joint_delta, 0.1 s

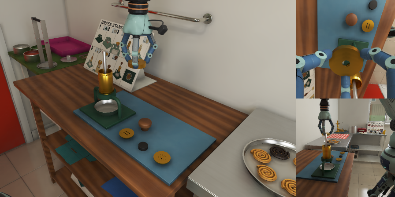R joints 5 24 85 1 64 -149, 527 -47 1056, 0 0 -100, -81 59 0, 54, tips 0 -34 146, 31 18 146, -31 18 146. Torso joints 278. Base. Camera -71 -401 1312, 77 40 -50, 48 -88 4

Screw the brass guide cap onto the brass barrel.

R453479488500536439485t500511497i487493496m512493496 B500500500
